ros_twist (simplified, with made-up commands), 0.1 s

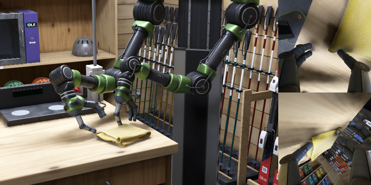R 599 -299 952, -33 68 -65, -83 12 54, 66, tips 0 -42 145, 12 41 146, -12 41 146. L 474 -215 926, -1 12 -99, 94 -34 -5, 67, tips 0 43 146, 12 -41 147, -12 -41 147. Camera 2268 364 1561, -93 -27 -26, -28 96 0

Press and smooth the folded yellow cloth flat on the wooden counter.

right_twist: {linear: {x: -0.012, y: -0.010, z: 0.001}, angular: {x: 0.00, y: 0.00, z: 0.00}}
right_gripper: {position: 0.066}
right_thumb: {thumb_x: 0.000, thumb_y: 0.000, thumb_z: 0.000}
right_index: {index_x: 0.000, index_y: 0.000, index_z: 0.000}
right_middle: {middle_x: 0.000, middle_y: 0.000, middle_z: 0.000}
left_twist: {linear: {x: -0.005, y: -0.001, z: 0.017}, angular: {x: 0.00, y: 0.00, z: 0.00}}
left_gripper: {position: 0.067}
left_thumb: {thumb_x: 0.000, thumb_y: 0.000, thumb_z: 0.000}
left_index: {index_x: 0.000, index_y: 0.000, index_z: 0.000}
left_middle: {middle_x: 0.000, middle_y: 0.000, middle_z: 0.000}
